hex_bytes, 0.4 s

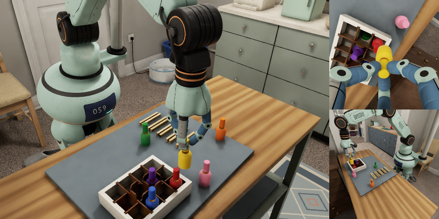R 53 395 472, 0 100 -1, 68 -1 -74, 10, tips 0 -14 146, 11 6 146, -11 7 146. Base. Camera 586, 1 55 83, 100 -1 0

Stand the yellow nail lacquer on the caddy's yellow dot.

3177D08198077F19C5FFF8008008008008008008007F47F3800800800
